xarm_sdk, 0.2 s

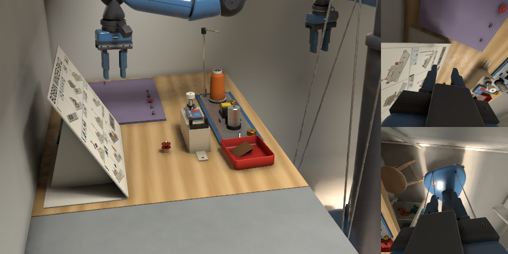R 240 -36 953, 0 0 -100, -8 -100 0, 36. L 228 722 1001, -5 8 -100, -16 -98 -7, 37. Base. Camera -1157 1220 1480, 81 -43 -41, -48 -88 -3
right.set_servo_cartesian([240.3, -36.4, 953.2, 180.0, -0.2, -4.5])
right.set_gripper_position(329)
left.set_servo_cartesian([227.8, 722.4, 1001.3, -175.8, 3.5, -8.8])
left.set_gripper_position(335)
base.move(0.0, 0.0, 0.0)

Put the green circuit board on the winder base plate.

right.set_servo_cartesian([242.8, -37.9, 952.4, 180.1, 0.1, -4.5])
left.set_servo_cartesian([230.8, 720.4, 1001.9, -175.7, 3.8, -8.8])
base.move(32.3, 18.3, -5.7)
